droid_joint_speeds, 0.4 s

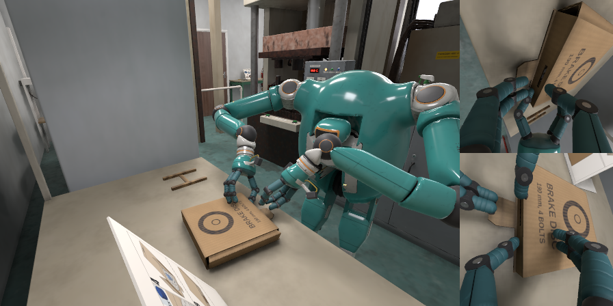R joints 57 64 -56 125 -138 53 -93, 489 -113 38, 56 42 -71, 83 -25 50, 56, tips 0 -36 146, 12 34 146, -12 40 147. L joints 60 35 -50 120 -141 76 71, 457 -37 51, 46 -48 -75, 84 -3 54, 26, tips 0 22 145, 12 -21 147, -12 -21 147. Torso joints 466. Base. Camera 932 314 447, -63 -68 -37, -72 69 -3

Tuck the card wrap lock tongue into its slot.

[0.00, 0.00, 0.00, 0.00, 0.00, 0.00, 0.00, 0.67, 0.000, 0.000, 0.000, 0.000, 0.000, 0.000, 0.000, 0.000, 0.000, -0.11, 0.02, -0.04, 0.11, -0.11, 0.00, 0.04, 0.79, 0.000, 0.000, 0.000, 0.000, 0.000, 0.000, 0.000, 0.000, 0.000, 0.000, 0.000, 0.000, 0.000]
